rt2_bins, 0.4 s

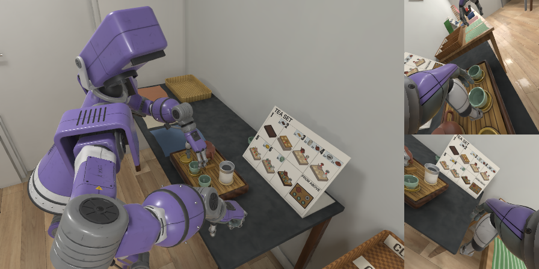R 381 -305 938, -1 0 -100, 95 32 -1, 74, tips 15 2 125, 23 92 126, 6 91 125, -10 40 66. L 364 86 867, 0 0 -100, -49 87 0, 68, tips 15 -5 124, 24 -88 125, 6 -88 125, -10 -40 66. Base. Camera 185 -762 1636, 19 79 -59, 98 -21 3

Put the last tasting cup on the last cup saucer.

0 128 128 128 128 128 128 57 128 128 128 128 128 128 128 128 128 128 128 128 115 181 136 128 127 140 75 128 128 128 128 128 128 128 128 128 128 128 128 128 128 128
